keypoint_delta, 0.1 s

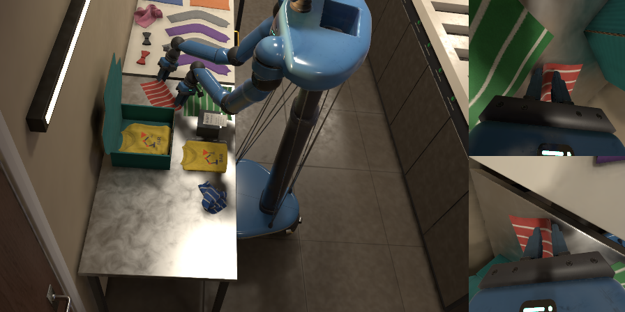R -179 1627 1749, -36 91 -22, 77 42 49, 22. L -70 1627 1577, -36 91 -23, -76 -43 -49, 22. Base. Camera 1653, 10 79 61, 99 -13 0

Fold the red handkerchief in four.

R501499500 L501500501 B500500500
